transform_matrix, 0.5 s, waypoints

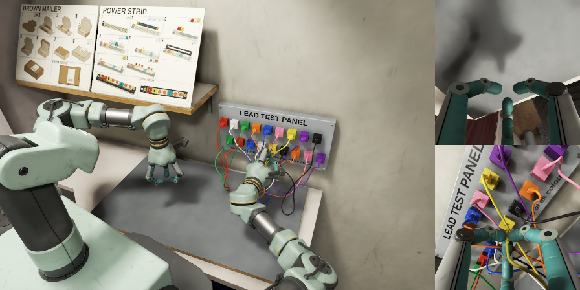R 718 4 175, 99 14 2, 2 -1 -100, 6, tips 0 -11 132, 9 6 132, -10 6 132. L 461 260 142, -1 0 -100, 21 -98 0, 22, tips 0 20 133, 16 -9 133, -16 -9 133. Base. Camera -53 -350 799, 66 50 -56, 57 -82 -6
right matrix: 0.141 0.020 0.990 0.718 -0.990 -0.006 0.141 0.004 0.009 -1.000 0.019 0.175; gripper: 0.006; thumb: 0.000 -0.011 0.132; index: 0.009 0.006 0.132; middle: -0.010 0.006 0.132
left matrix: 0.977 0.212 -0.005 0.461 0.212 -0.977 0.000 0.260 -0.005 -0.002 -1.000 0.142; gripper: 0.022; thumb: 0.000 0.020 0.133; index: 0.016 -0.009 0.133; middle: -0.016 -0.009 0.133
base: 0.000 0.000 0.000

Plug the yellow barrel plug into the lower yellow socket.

right matrix: 0.141 0.013 0.990 0.734 -0.990 -0.001 0.141 0.008 0.003 -1.000 0.012 0.175; gripper: 0.000; thumb: 0.000 0.003 0.121; index: -0.010 -0.005 0.115; middle: 0.010 -0.005 0.114
left matrix: 0.977 0.212 -0.005 0.461 0.212 -0.977 0.000 0.260 -0.005 -0.001 -1.000 0.142; index: 0.017 -0.010 0.133; middle: -0.016 -0.010 0.133
